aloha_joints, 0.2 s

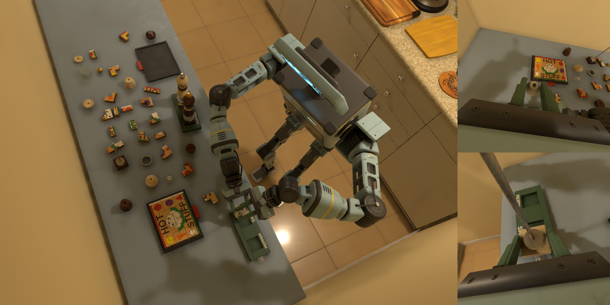R joints 110 8 -93 72 -82 38 -17, 586 148 66, 18 72 -67, 97 -25 -1, 53. L joints 131 45 -89 98 -107 59 39, 662 184 270, 71 -27 -65, -35 -94 0, 27. Torso joints 408. Base. Camera 1020 359 1514, -35 -28 -90, -77 62 10
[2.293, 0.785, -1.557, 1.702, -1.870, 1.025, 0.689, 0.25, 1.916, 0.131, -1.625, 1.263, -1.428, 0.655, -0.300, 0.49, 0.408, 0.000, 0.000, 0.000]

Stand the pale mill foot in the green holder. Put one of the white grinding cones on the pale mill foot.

[2.294, 0.784, -1.557, 1.702, -1.870, 1.026, 0.690, 0.20, 1.923, 0.022, -1.609, 1.113, -1.370, 0.753, -0.333, 0.44, 0.408, 0.000, 0.000, 0.000]
